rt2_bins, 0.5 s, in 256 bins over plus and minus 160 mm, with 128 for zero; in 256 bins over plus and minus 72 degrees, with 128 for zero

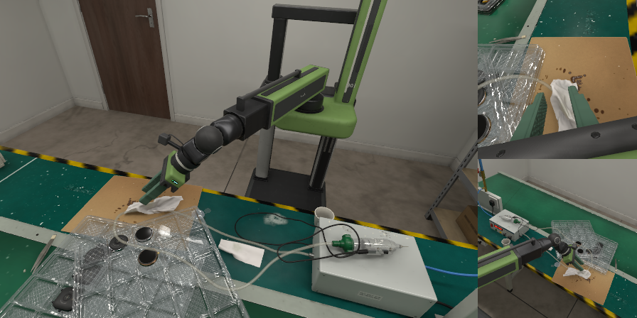R 686 -413 823, 27 -67 -69, -93 -37 0, 35. Camera 1139 -44 1346, -79 -18 -59, -25 97 4

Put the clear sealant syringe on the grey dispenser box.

0 128 128 168 128 128 128 175
